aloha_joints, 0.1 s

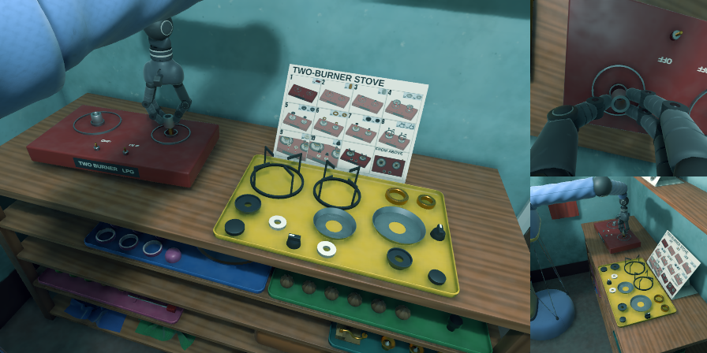R joints 99 14 -114 83 -69 11 53, 837 11 141, -1 1 -100, -29 96 1, 21, tips 0 -22 177, 15 21 178, -15 21 178. Torso joints 751. Base. Camera 13 -562 677, 75 24 -61, 33 -94 5
[1.724, 0.236, -1.996, 1.455, -1.198, 0.198, 0.924, 0.14, 0.000, -0.022, 0.177, 0.015, 0.021, 0.178, -0.015, 0.021, 0.178, 0.751, 0.000, 0.000, 0.000]

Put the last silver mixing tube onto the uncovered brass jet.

[1.702, 0.241, -1.999, 1.439, -1.181, 0.195, 0.907, 0.04, 0.000, -0.012, 0.173, 0.015, 0.014, 0.176, -0.015, 0.013, 0.175, 0.751, 0.000, 0.000, 0.000]
